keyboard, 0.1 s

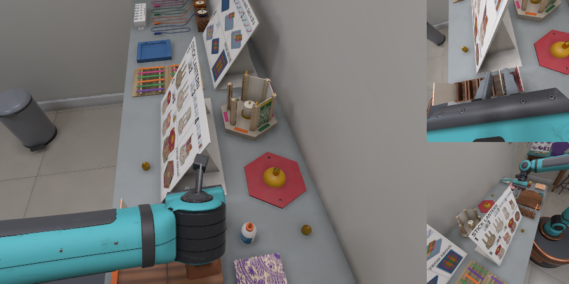R -54 545 277, -10 76 65, 99 0 15, 25. Base. Camera 700, -2 79 61, 100 2 0

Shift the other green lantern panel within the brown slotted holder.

> f10
